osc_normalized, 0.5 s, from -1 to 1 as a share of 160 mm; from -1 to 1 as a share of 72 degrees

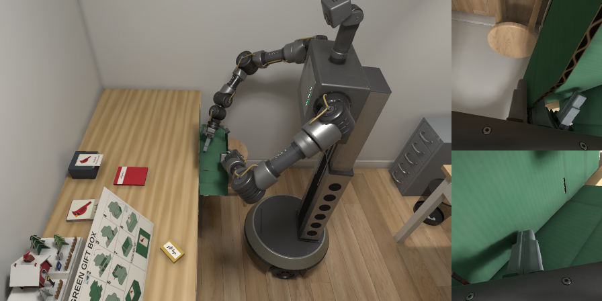R 562 -65 797, 22 66 -72, -5 75 66, 0. L 430 -1 812, 16 -68 -71, 99 13 10, 3. Base. Camera 399 1097 1976, 3 -70 -71, -99 -10 5

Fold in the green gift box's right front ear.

[-0.166, -0.518, 0.205, 0.009, 0.056, -0.002, 0.92, 0.000, 0.000, 0.000, 0.000, 0.000, 0.000, 1.00, 0.000, 0.000, 0.000]
